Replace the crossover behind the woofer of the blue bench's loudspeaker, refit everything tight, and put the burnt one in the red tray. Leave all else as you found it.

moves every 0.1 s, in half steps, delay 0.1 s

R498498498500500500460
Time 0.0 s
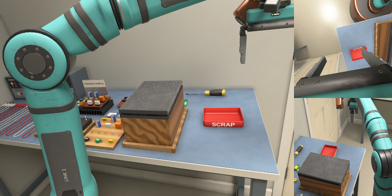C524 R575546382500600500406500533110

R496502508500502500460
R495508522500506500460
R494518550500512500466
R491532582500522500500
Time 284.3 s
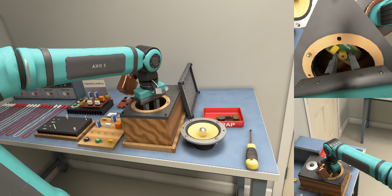C524 R492599423495600507423500436033

R500498498500338500500
R498498498500336500500
R498498498498338500500
R498498498498374500500
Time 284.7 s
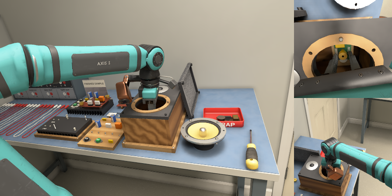C524 R492599423492600500505501400033

hold
R500498498500464500500
hold
hold
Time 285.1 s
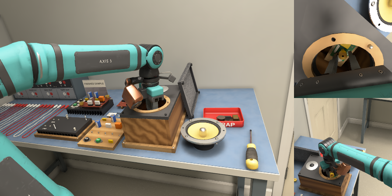C524 R492599423492600496547500412033

hold
hold
R500498498500500500467
hold
hold
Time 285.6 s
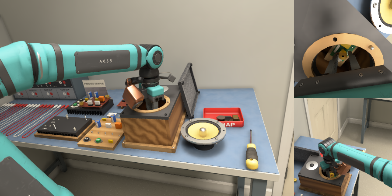C524 R492599423492600496548500412031

hold
R500498498500506500500
R498498498500544500500
R498500498500592500500
R498500498500632500500
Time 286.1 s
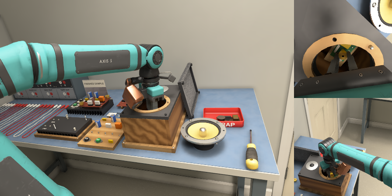C524 R492599423492600496540500409024

R500500498500652500500
R500500498500658500500
R500500498500662500500
R500500498500660500500
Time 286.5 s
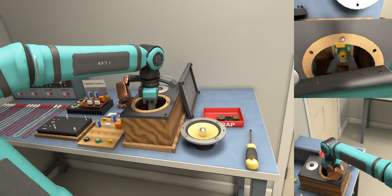C524 R492599423492600503467500406024

R500500498500660500500
R500500498500656500500
R500500498500654500500
R500500498500650500500
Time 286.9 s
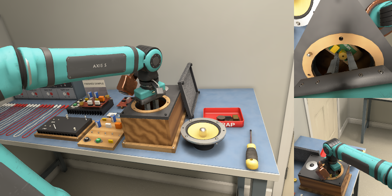C524 R492599424496600508413500451024

R500500498500650500500
R500500498500648500500
R500500498500648500500
R500500498500648500500
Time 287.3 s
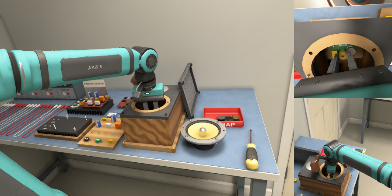C524 R492599424502600508403500525024

R500500498500648500500
R500500498500648500500
R500500498500648500500
R500500498500650500500
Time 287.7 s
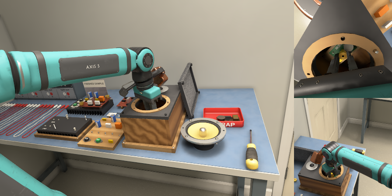C524 R492599423507600505447500585024

R500498498500650500500
R500498498500652500500
R500498498500652500500
R498500498500656500500
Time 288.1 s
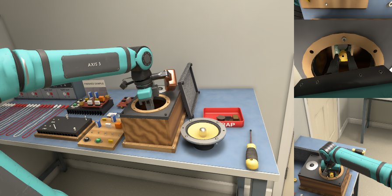C524 R492599423508600499521500598024

R498500498500658500500
R498500498500660500500
R498500498500662500500
R498500498500664500500
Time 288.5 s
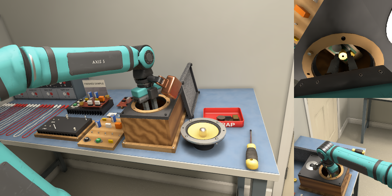C524 R492599423504600493590500544024

R498500498500666500510
R500500498500638500509
R500498498500592500500
R500496498500518500500
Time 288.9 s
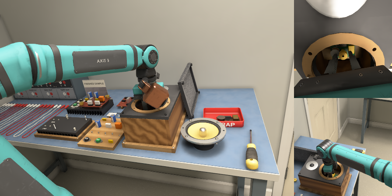C524 R492599423498600492596500474033

R498496500500442502500
R498496498500384500500
R500498500500352500500
R500498498500342500500
